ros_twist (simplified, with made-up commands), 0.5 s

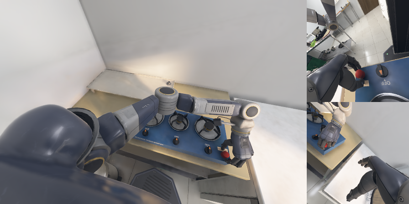R 319 -450 225, 0 0 -100, 94 34 0, 96, tips 15 -12 123, 21 106 124, 4 106 125, -13 107 122, -28 104 102. L 366 -210 84, 1 1 -100, 84 54 1, 34, tips 15 -22 124, 23 -71 126, 6 -71 125, -10 -40 66, -21 -39 59. Base. Head 28 50. Camera 101 33 610, 56 30 -77, 47 -88 0

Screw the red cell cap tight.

right_twist: {linear: {x: -0.001, y: 0.000, z: 0.000}, angular: {x: 0.00, y: 0.00, z: 0.00}}
right_gripper: {position: 0.096}
right_thumb: {thumb_x: 0.000, thumb_y: 0.000, thumb_z: 0.000}
right_index: {index_x: 0.000, index_y: 0.000, index_z: 0.000}
right_middle: {middle_x: 0.000, middle_y: 0.000, middle_z: 0.000}
right_ring: {ring_x: 0.000, ring_y: 0.000, ring_z: 0.000}
right_little: {little_x: 0.000, little_y: 0.000, little_z: 0.000}
left_twist: {linear: {x: -0.001, y: 0.000, z: 0.000}, angular: {x: 0.00, y: 0.01, z: 1.70}}
left_gripper: {position: 0.034}
left_thumb: {thumb_x: 0.000, thumb_y: 0.000, thumb_z: 0.000}
left_index: {index_x: 0.000, index_y: 0.000, index_z: 0.000}
left_middle: {middle_x: 0.000, middle_y: 0.000, middle_z: 0.000}
left_ring: {ring_x: 0.000, ring_y: 0.000, ring_z: 0.000}
left_little: {little_x: 0.000, little_y: 0.000, little_z: 0.000}
cmd_vel: {linear: {x: 0.000, y: 0.000}, angular: {z: 0.000}}
head: {pan: 0.00, tilt: 0.00}
